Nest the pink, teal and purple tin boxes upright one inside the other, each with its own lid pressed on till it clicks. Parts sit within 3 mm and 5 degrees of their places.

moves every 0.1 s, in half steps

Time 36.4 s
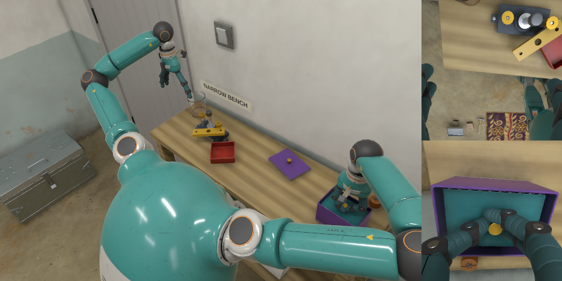C542 R575713400495600504425493565000t500490644i512499645m488514647e573642323 L445672524500600500572500431126t500575645i512426647m488426647e379642500

R500510500
R500506500
hold
Rt500505498m500491496
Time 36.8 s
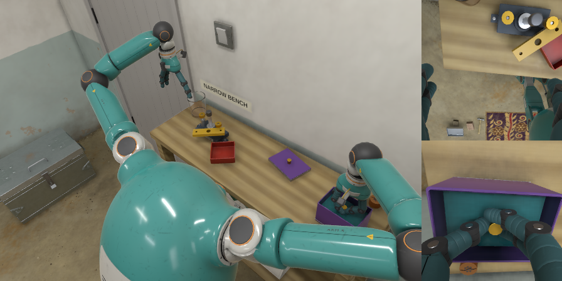C542 R575714399495600504425493565000t500490644i512499645m488514647e573642323 L445672524500600500572500431126t500575645i512426647m488426647e379642500

hold
hold
R500498500500506500500t500503499i500499499m500496498
R500496500500510500500t500501500i500500501m500500501
R500496500501512499500t500498500i500502500m500502500
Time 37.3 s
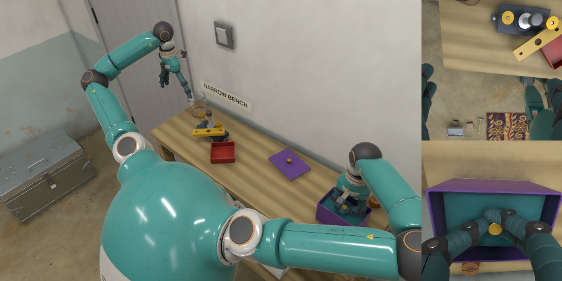C542 R575714399495600504427494568000t500490644i512500645m488514647e573642323 L445672524500600500572500431126t500575645i512426647m488426647e379642500

R500496500501512499500t500497500i500503500m500503500
R500496500500508500500t500496499i500504499m500503499
R499492499499506501500t500491500i500514501m500507499
R499478499i500516502m500507500
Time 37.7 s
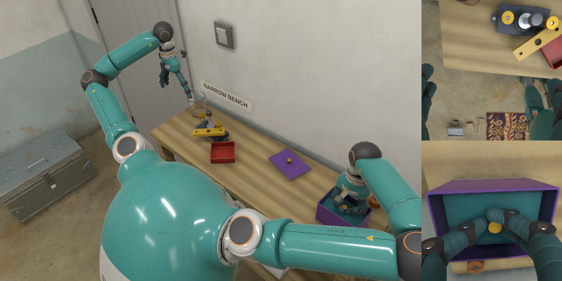C542 R575713399496600505432494573009t500485644i512504644m488518646e573642323 L445672524500600500572500431126t500575645i512426647m488426647e379642500

R500462500497502497500t500495501i500514502m500504500
R499450501494500494500i500509501m500499500
R499448501491500492500m500497500
R499466501
